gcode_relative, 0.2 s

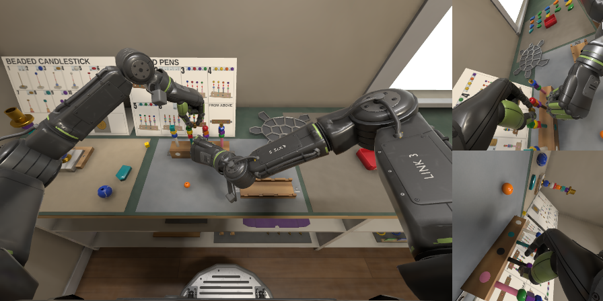R 517 71 88, 91 0 -41, 0 100 0, 11, tips 14 28 125, 15 65 125, 6 43 74, -10 40 66, -21 39 59. L 534 102 175, 0 0 -100, -47 88 1, 1, tips 16 -36 125, 17 -58 126, 7 -45 63, -10 -43 56, -22 -41 51. Base. Head 0 50. Camera 101 1 560, 64 0 -77, 0 -100 0

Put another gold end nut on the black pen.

T1 G91 G1 X0.1 Y-0.4 Z0.0 A0.0 B0.0 C0.0 S10.5
T2 G91 G1 X14.0 Y-23.9 Z3.0 A0.1 B-0.1 C1.8 S0.1
